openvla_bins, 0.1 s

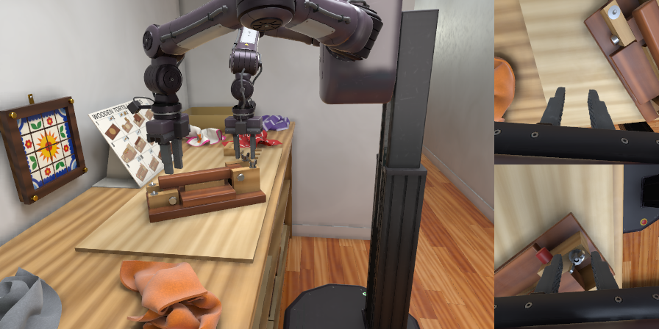R -6 -31 1109, 4 95 32, 97 3 -22, 38. L -179 4 846, 4 94 33, 38 -32 87, 31. Base. Camera 1279, -4 -95 -32

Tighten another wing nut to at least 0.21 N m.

128 128 128 127 88 114 88 128 128 128 128 128 128 71 128 128 128
